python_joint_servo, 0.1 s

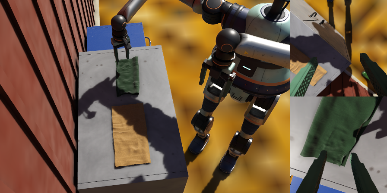R joints 72 99 -85 98 -89 77 -60, 299 -551 73, -1 0 -100, 86 -51 -1, 43. L joints 126 1 -97 69 126 -97 69, 408 -41 344, 0 0 -100, 0 100 0, 80. Torso joints 428. Camera 1048 127 1178, -46 -33 -82, -58 81 0
right.servo_j([1.249, 1.735, -1.479, 1.714, -1.549, 1.347, -1.055])
right.gripper.move(0.043)
left.servo_j([2.194, 0.009, -1.690, 1.204, 2.193, -1.696, 1.198])
left.gripper.move(0.080)
torso.move(0.428)

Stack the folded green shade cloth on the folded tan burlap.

right.servo_j([1.249, 1.727, -1.471, 1.722, -1.555, 1.355, -1.089])
left.servo_j([2.194, 0.010, -1.690, 1.205, 2.193, -1.695, 1.199])
